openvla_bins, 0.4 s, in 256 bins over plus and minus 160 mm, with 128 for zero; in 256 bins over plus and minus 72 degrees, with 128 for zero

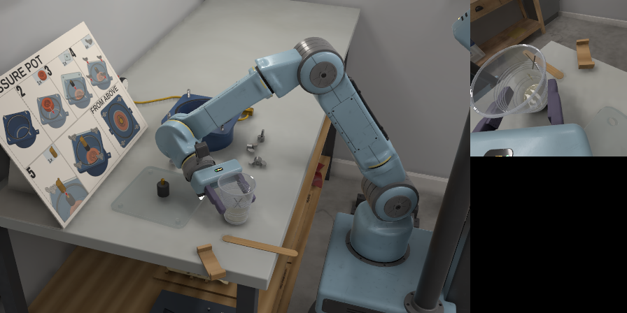R -24 99 1108, 50 74 -46, -84 27 -47, 60. Camera 732, 3 -84 -55

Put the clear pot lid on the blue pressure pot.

128 129 129 128 128 128 254
